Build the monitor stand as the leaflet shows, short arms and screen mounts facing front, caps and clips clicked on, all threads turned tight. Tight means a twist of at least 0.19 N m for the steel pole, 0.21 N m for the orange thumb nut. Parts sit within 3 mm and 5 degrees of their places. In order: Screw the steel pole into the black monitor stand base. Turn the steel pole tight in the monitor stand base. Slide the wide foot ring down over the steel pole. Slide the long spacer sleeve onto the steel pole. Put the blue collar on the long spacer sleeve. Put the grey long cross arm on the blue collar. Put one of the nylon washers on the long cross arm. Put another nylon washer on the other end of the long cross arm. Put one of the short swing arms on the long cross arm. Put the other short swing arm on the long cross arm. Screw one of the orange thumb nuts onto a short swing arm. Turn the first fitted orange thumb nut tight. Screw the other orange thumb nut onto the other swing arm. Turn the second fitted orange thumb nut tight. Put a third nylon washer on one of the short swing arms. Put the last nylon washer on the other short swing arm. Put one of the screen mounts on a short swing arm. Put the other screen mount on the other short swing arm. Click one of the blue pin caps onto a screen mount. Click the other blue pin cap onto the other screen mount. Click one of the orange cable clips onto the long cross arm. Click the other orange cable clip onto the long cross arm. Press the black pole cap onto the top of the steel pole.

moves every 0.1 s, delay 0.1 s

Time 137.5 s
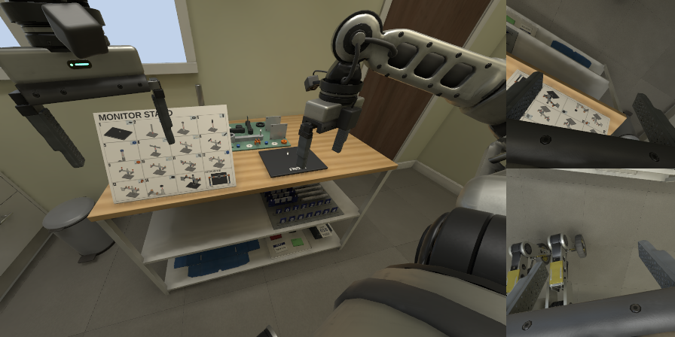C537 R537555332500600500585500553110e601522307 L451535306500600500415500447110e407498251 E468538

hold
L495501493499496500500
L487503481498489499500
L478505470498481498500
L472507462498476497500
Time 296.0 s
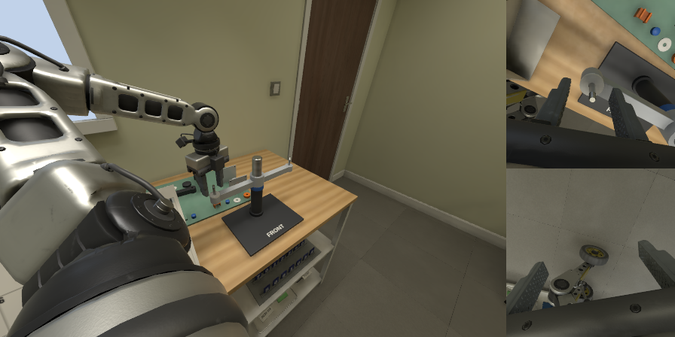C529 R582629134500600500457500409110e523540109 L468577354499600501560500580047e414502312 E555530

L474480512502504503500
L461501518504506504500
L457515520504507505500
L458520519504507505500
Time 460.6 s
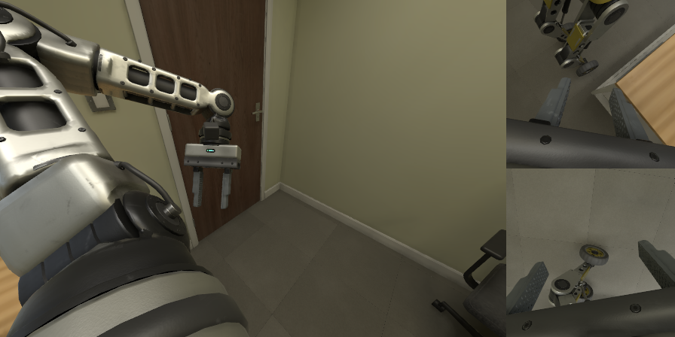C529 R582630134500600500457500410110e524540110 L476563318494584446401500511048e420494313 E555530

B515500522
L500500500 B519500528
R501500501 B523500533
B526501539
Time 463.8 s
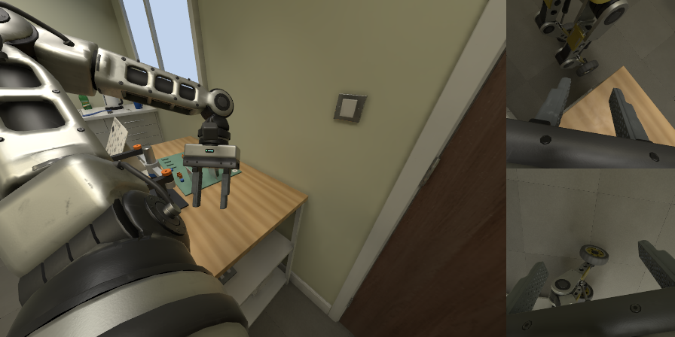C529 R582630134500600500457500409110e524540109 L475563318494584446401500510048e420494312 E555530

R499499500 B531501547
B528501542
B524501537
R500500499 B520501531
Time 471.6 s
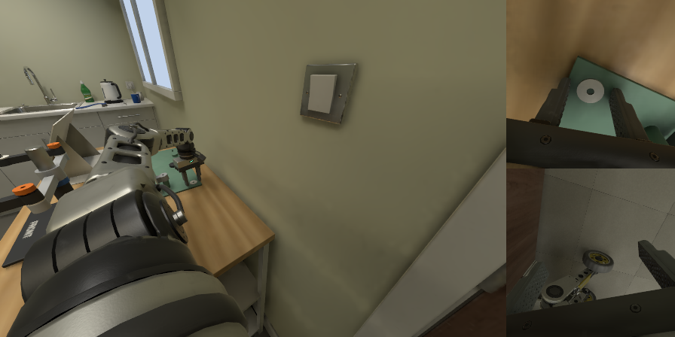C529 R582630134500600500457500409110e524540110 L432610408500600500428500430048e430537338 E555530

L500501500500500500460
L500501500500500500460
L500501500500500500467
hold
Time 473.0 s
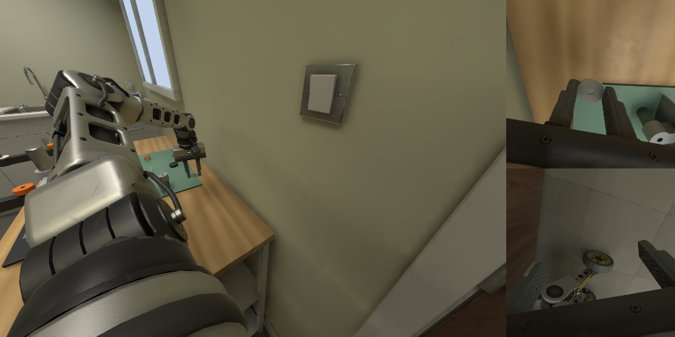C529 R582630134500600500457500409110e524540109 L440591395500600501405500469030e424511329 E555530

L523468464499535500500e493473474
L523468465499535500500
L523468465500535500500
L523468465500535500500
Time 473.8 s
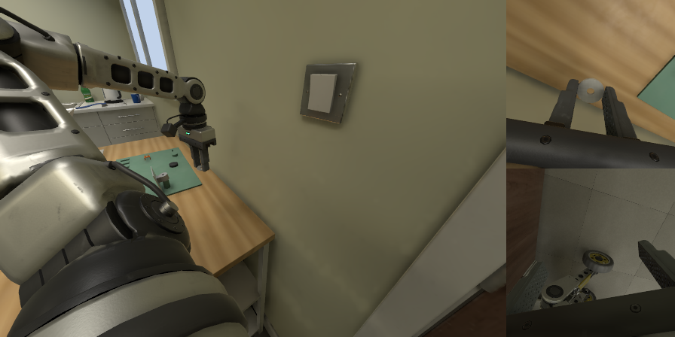C529 R582630134500600500457500409110e524540109 L461562360499600500431499572030e415495305 E555530

L520472471500530500500
L516478477499523500500
L510486486499515500500
L504494494500507500500
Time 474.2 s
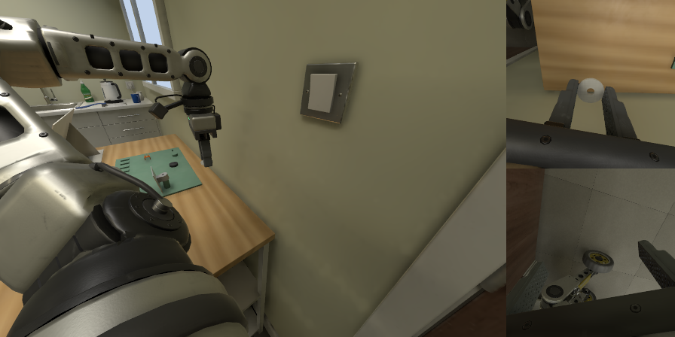C529 R582630134500600500457500409110e524540109 L468552349499600500462500593030e413497304 E555530

hold
hold
B499500500
B493500500
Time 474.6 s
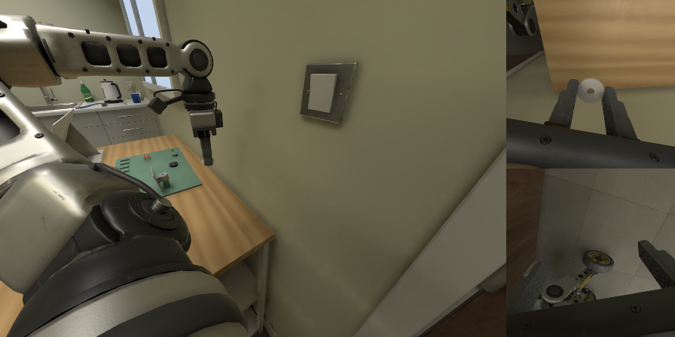C529 R582630134500600500457500409110e524540109 L469551347499600500468500595030e412497304 E555530

B483500501
B470500502
B459500503
B450500503
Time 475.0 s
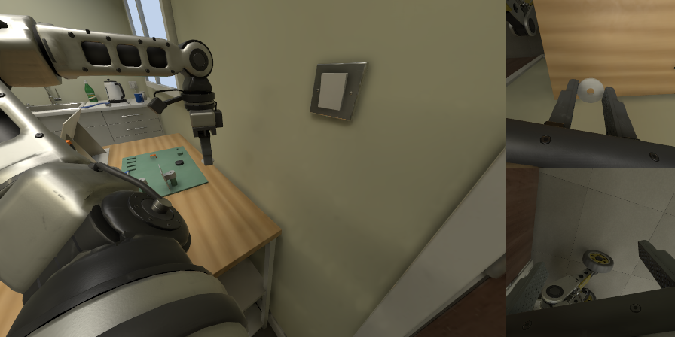C529 R582630134500600500458500409110e524540109 L469551347499600500468500595030e412497304 E555530

B444500503
B439500503
B437500504
B437499504
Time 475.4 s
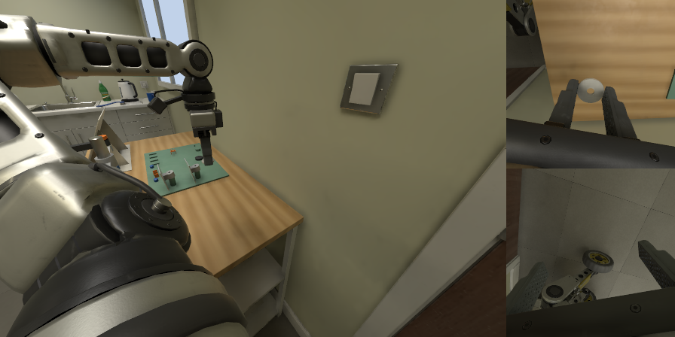C529 R582630134500600500457500409110e524540109 L469551348499600500468500595030e412497304 E555530

B440499504
B445500503
B453500503
B462500502
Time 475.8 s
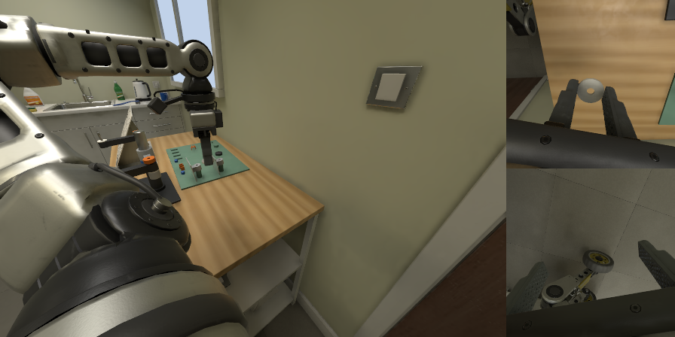C529 R582630134500600500457500410110e524540109 L470551348500600500468500595030e413497304 E555530

B473500502
B485500501
B495500499
B497500495
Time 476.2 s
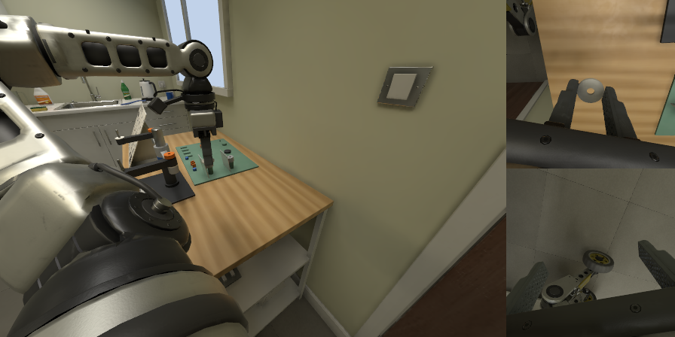C529 R582630134500600500457500410110e524540109 L470551348500600500468500595030e413497304 E555530

B494500490
B489500483
B484500477
L501500500 B479501471
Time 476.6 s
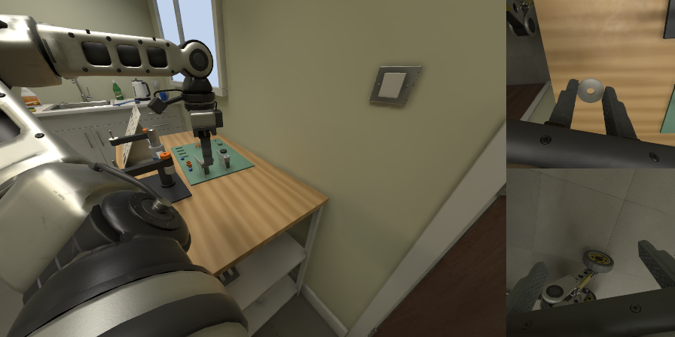C529 R582630134500600500458500409110e524540109 L469551347499600500468500595030e412497304 E555530

R499500499 B475501465
B472501459
B469501454
B465502449
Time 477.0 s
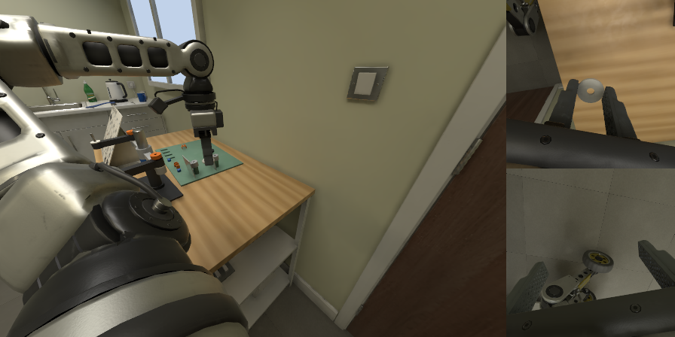C529 R582630133500600500457500409110e523540109 L470551348499600500468500595030e412497304 E555530

B462502444
L500500500 B459502440
B456502436
R499500500 B454503432
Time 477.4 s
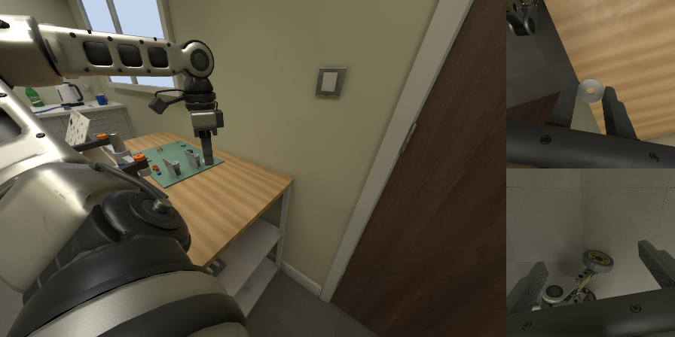C529 R582630133500600500458500409110e523540109 L470551348499600500468500595030e413497304 E555530

B452504428
B449504425
B447503423
R500500499 L500499500 B446504421
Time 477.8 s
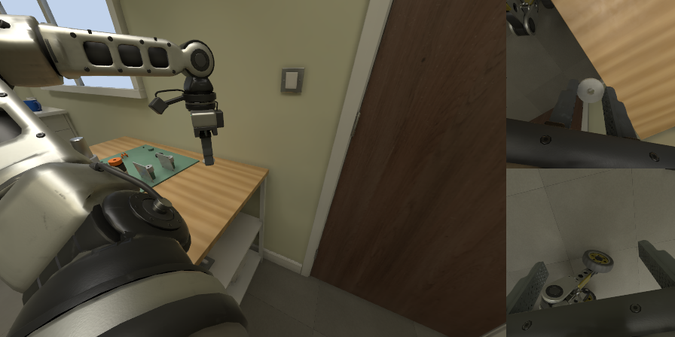C529 R582630133500600500458500409110e529540112 L470551348499600500468500595030e413497303 E555530

B446504419
B445504418
B444504417
B443505416
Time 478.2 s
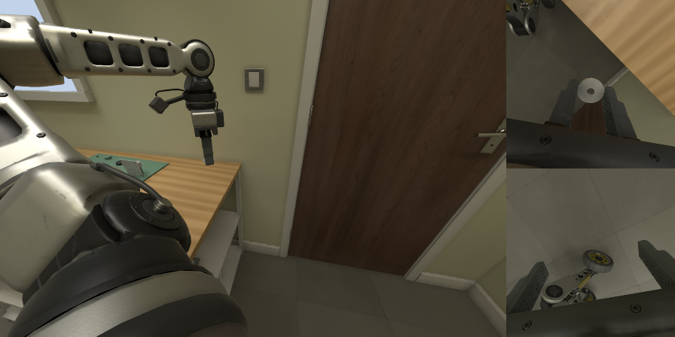C529 R582630133500600500458500409110e529540112 L470551348499600500468500595030e413497304 E555530

B443505417
B444504418
B445504419
B446504420
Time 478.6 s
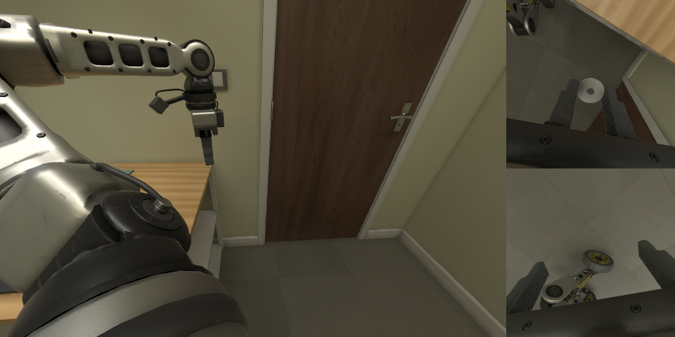C529 R582630133500600500457500409110e523540110 L470551348499600500468500595030e413497304 E555530

B448504422
B449504425
B451503428
B453503431
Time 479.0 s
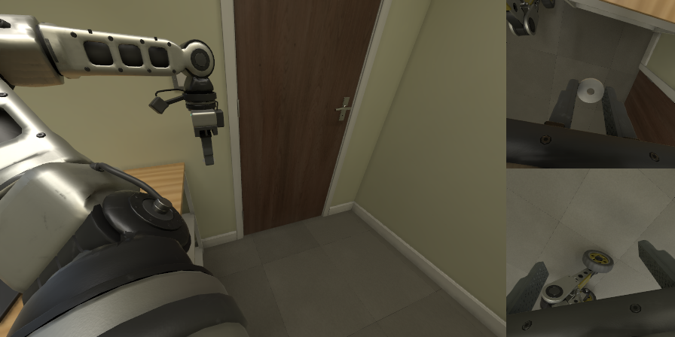C529 R582630133500600500458500409110e523540110 L470551348499600500468500595030e413497304 E555530

B456503434
B459502438
B462502443
L500500500 B465502448
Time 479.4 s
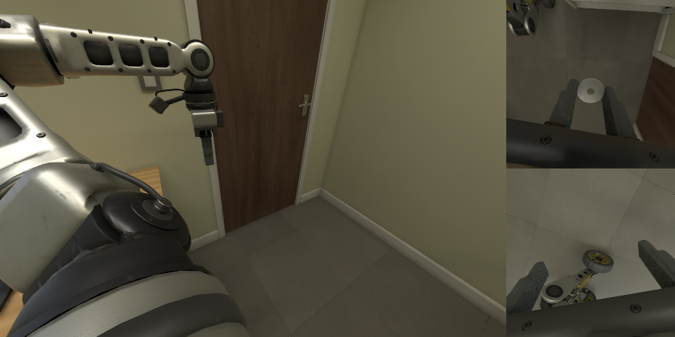C529 R582630133500600500457500409110e527540111 L470551348499600500468500595030e413497304 E555530

R500499501 B468501453
B471501458
L500500500 B475501464
B479501470
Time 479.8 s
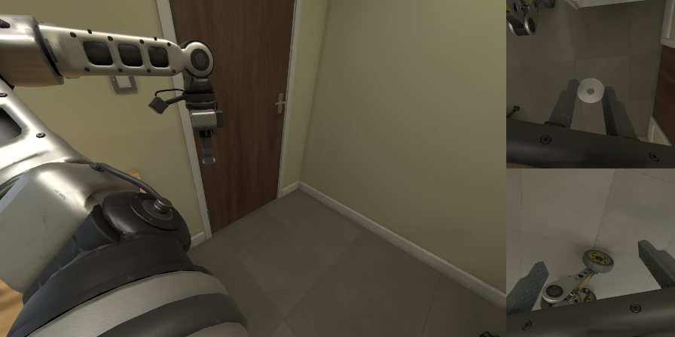C529 R582630134500600500457500409110e523540110 L470551348499600500468500595030e413497304 E555530

R501500501 B484500476
L500500500 B488500481
B492500487
L499501500 B496500494
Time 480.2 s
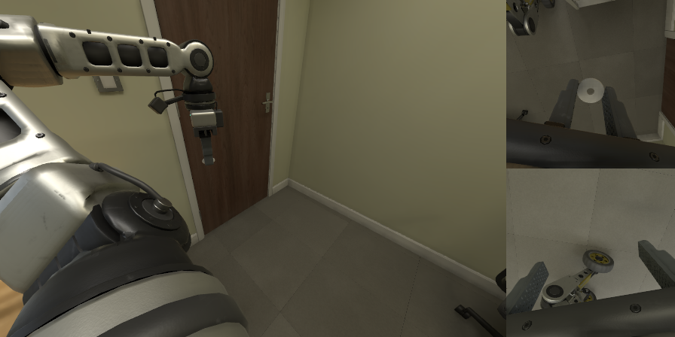C529 R582630134500600500457500409110e524540109 L470551348499600500468500595030e413497304 E555530

B497500499
B492500502
R500500500 B483500503
B474500504
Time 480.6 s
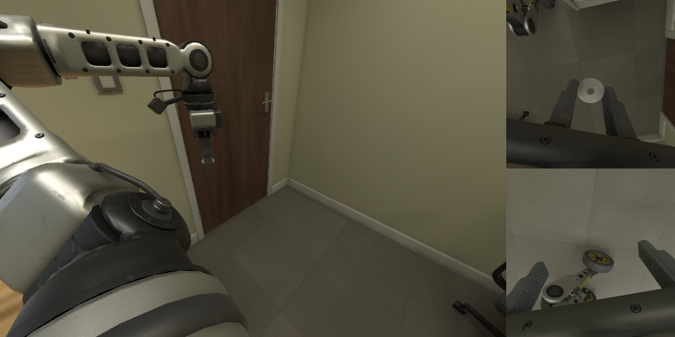C529 R582630134500600500458500409110e524540109 L469551348499600500468500595030e412497303 E555530

B466500505
B459500506
B453499507
B447499508
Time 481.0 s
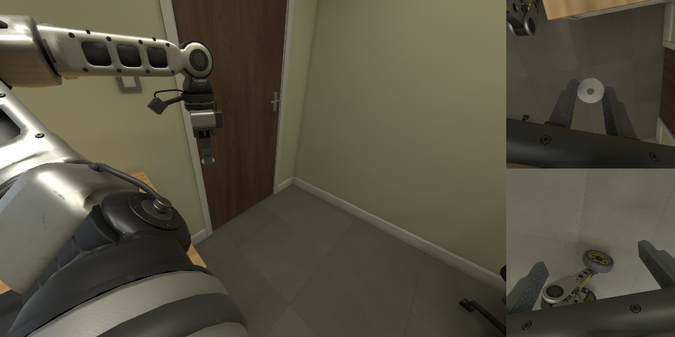C529 R582630134500600500458500409110e524540109 L469551348499600500468500595030e412497304 E555530

B442500509
B438500509
B435499510
B433499510
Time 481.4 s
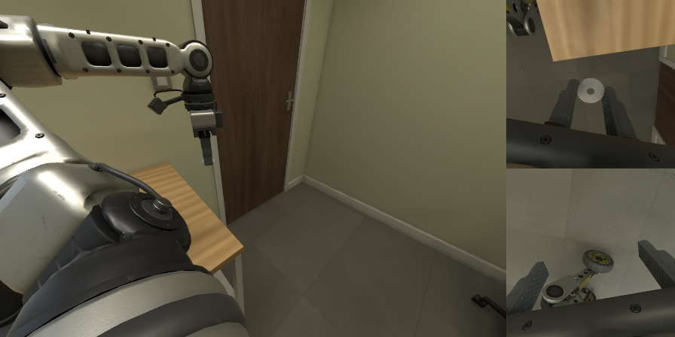C529 R582630134500600500457500409110e524540109 L470551348499600500468500595030e412497304 E555530

B432499511
B431499511
B432500510
B433500510
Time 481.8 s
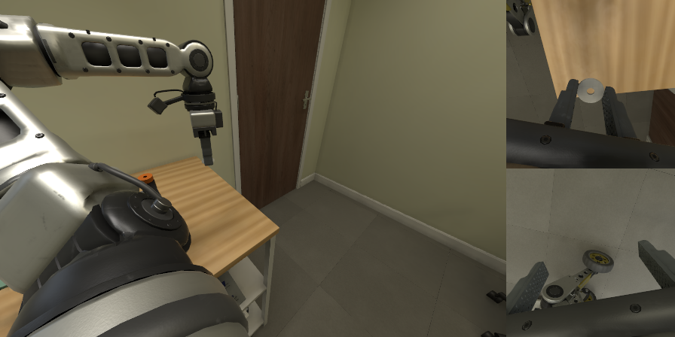C529 R582630134500600500457500409110e524540110 L470551348500600500468500595030e413497304 E555530

B436499510
B440499509
B445500508
B451500508
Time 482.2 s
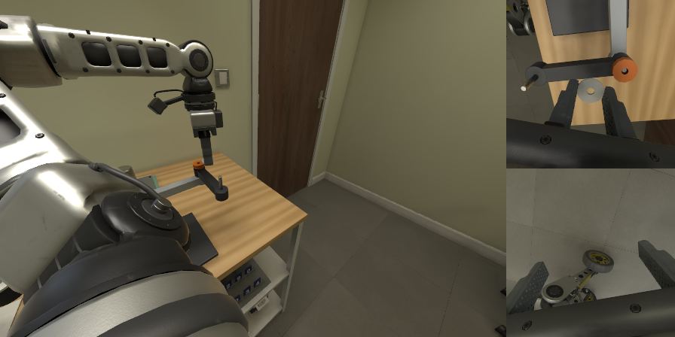C529 R582630134500600500457500409110e524540110 L470551348500600500468500595030e412497304 E555530

B457500507
B463500506
B471500504
B479500503
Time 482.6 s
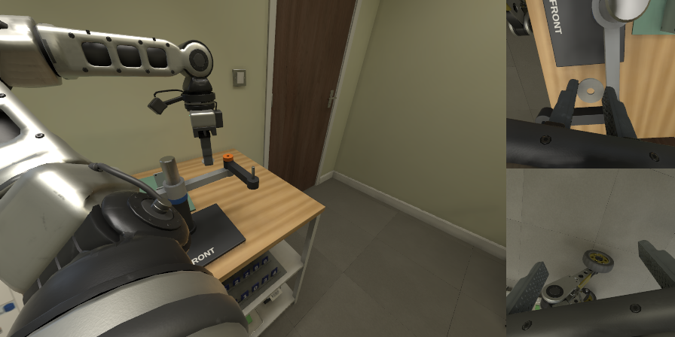C529 R582630134500600500457500410110e524540110 L470551348500600500468500595030e413497304 E555530

B487500502
hold
hold
hold
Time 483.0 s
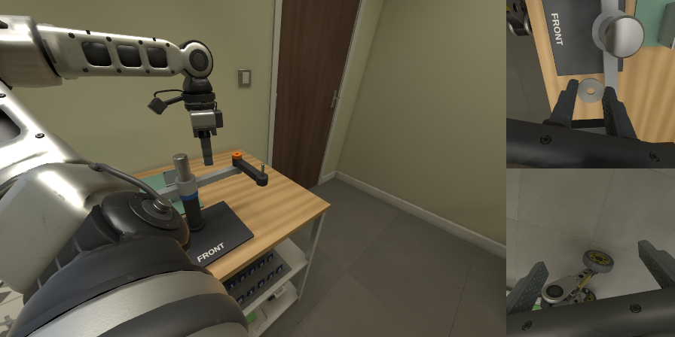C529 R582630134500600500457500410110e524540109 L470551348500600500468500595030e413497304 E555530

hold
hold
hold
L505499498500508500500
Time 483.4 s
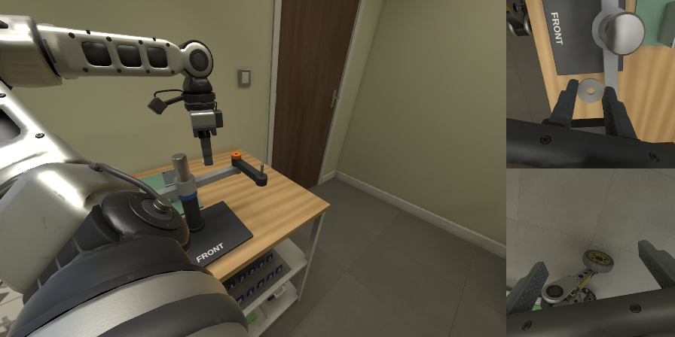C529 R582630134500600500457500409110e524540109 L470551348499600500468500595030e412497304 E555530

L511498497500518500500
L516498496500525500500
L519498494500529500500
L520497494500532500500
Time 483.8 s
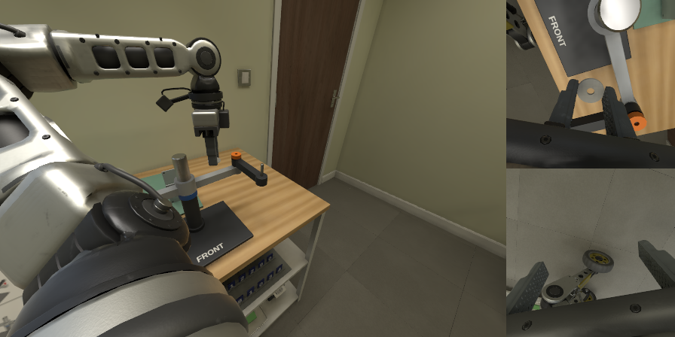C529 R582630134500600500457500409110e524540109 L476550346499600500503500600030e414501310 E555530

L521497494500532500500e509508520
L521497494499532500500
L520497493499532500500
L520497494500532499500
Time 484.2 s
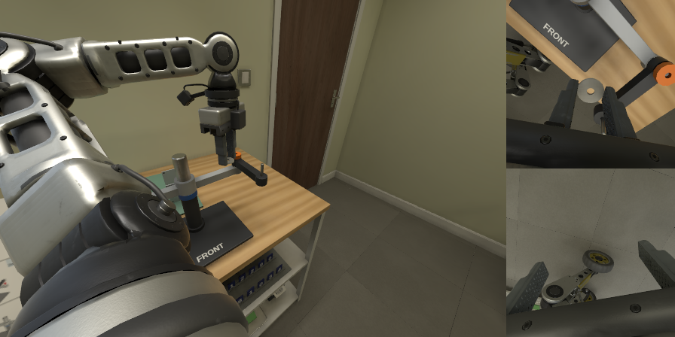C529 R582630134500600500458500409110e524540109 L485548343499600500550500586030e418505319 E555530

L521497494500533499500e514507519
L521497494500533500500e516502517
L521497494500532500500e516498514
L520497494500532500500e516495510
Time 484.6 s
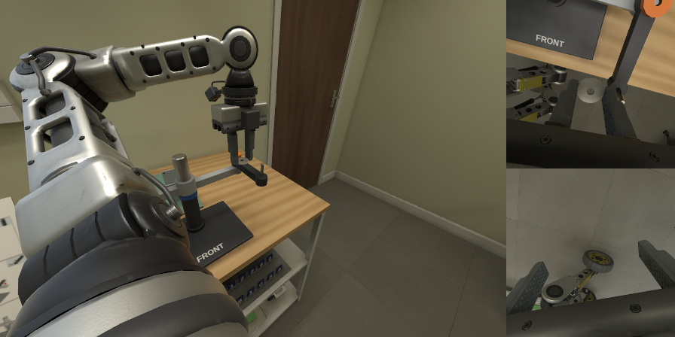C529 R582630134500600500457500409110e524540109 L494547340499600501586500551030e425506327 E555530

L520496494500532499500e516492507
L520496494499531499500
L519497495499530500500
L516498496500525500500
